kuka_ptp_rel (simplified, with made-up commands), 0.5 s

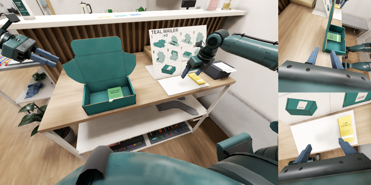R joints 97 77 -95 94 88 -78 17, 485 -458 906, 25 0 -97, 0 -100 0, 89. L joints 91 35 -69 50 123 -91 -69, 601 192 1035, 0 -74 -67, -100 0 -1, 40. Torso joints 309. Base. Head -18 44. Camera 107 -25 1241, 68 -22 -70, -31 -95 0

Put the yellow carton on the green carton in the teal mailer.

R: PTP_REL {A1 -2.86, A2 2.26, A3 1.75, A4 -13.11, A5 2.71, A6 1.40, A7 -15.67}
L: PTP_REL {A1 -0.01, A2 0.06, A3 0.02, A4 0.04, A5 0.02, A6 -0.01, A7 -0.01}
